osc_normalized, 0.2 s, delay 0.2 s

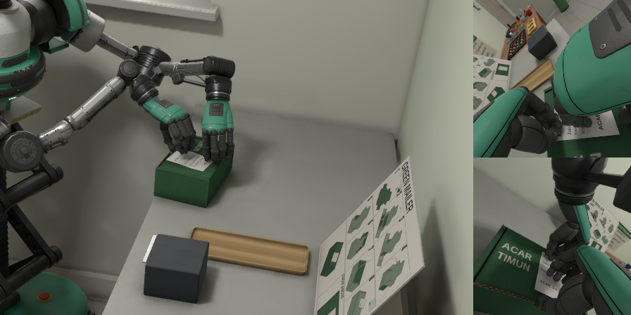R 502 149 95, 28 1 -96, 96 0 28, 31, tips 15 24 125, 21 70 126, 4 70 126, -13 71 122, -28 72 110. L 585 159 92, 8 3 -100, -45 89 -1, 0, tips 13 -43 123, 22 -50 125, 3 -52 126, -13 -51 122, -28 -53 109. Base. Camera 1374 -1396 975, -37 81 -45, 88 47 11

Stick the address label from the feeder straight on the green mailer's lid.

[0.005, 0.002, -0.001, 0.000, 0.000, 0.000, 0.36, 0.000, 0.000, 0.000, 0.000, 0.000, 0.000, 0.000, 0.000, 0.000, 0.000, 0.000, 0.000, 0.000, 0.000, 0.000, 0.000, 0.000, 0.000, 0.000, 0.000, 0.000, 1.00, 0.000, 0.000, 0.000, 0.000, 0.000, 0.000, 0.000, 0.000, 0.000, 0.000, 0.000, 0.000, 0.000, 0.000, 0.000, 0.000, 0.000, 0.000]
